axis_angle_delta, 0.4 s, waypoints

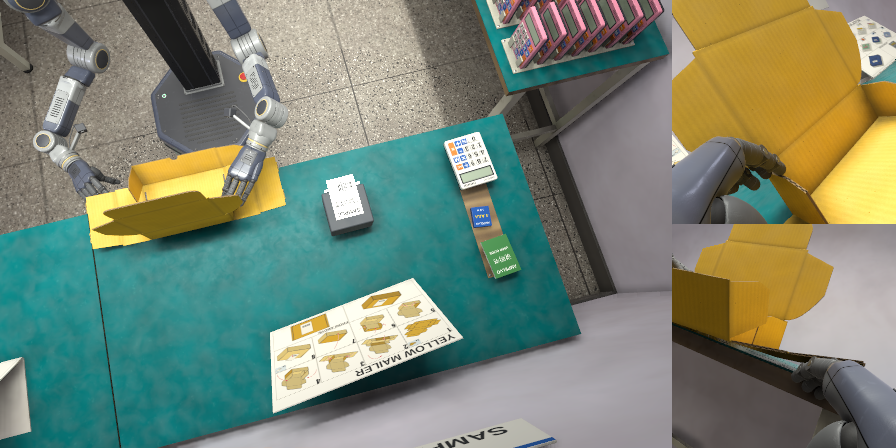R 504 -232 723, 52 56 -64, 68 18 71, 96, tips 15 -25 116, 21 118 116, 4 118 118, -13 117 115, -28 115 94. L 624 139 828, 38 -44 -81, -68 46 -57, 93, tips 15 6 125, 21 -99 125, 4 -105 124, -12 -100 122, -28 -100 105. Base. Camera 1005 338 1937, -19 4 -98, 25 97 0

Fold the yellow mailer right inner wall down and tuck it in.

right position: 1.3 0.8 4.8; rotation: -0.20 0.59 -0.79 3.2; thumb: 0.0 0.8 0.5; index: 0.0 -2.1 0.9; middle: 0.0 -2.0 0.7; ring: 0.1 -1.8 0.6; little: 0.0 -1.6 1.1
left position: -0.2 -0.1 -2.3; rotation: 0.39 0.92 -0.09 4.6; gripper: 7.8; thumb: 0.0 0.1 0.0; index: -0.1 0.2 0.0; middle: -0.1 3.6 -0.2; ring: 0.0 -0.1 0.0; little: 0.0 0.1 0.1
base: 0.0 0.0 0.0
